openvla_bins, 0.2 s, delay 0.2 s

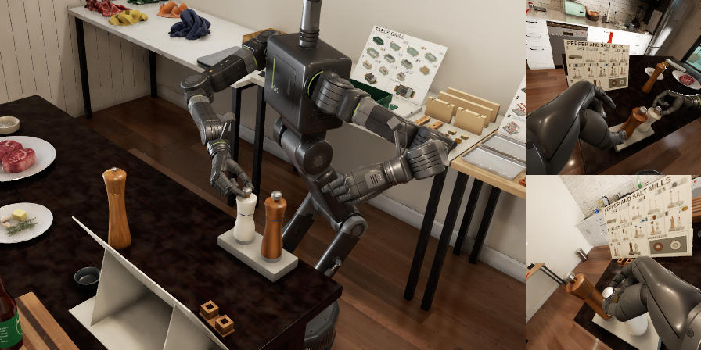R -48 41 1580, 73 66 -17, -54 41 -74, 14, tips 15 26 124, 15 65 126, 6 44 74, -10 40 66, -22 39 60. L 172 25 1394, -53 21 82, 77 -29 57, 27, tips 15 -18 124, 15 -75 125, 6 -43 74, -10 -41 66, -21 -39 59. Base. Camera 1056, 7 -85 -52

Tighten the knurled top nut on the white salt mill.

128 128 128 128 128 128 0 129 138 125 129 119 124 128 128 126 129 128 126 129 128 127 128 128 128 128 128 128 71 128 128 128 128 128 128 128 128 128 128 128 128 128 128 128 128 128 128
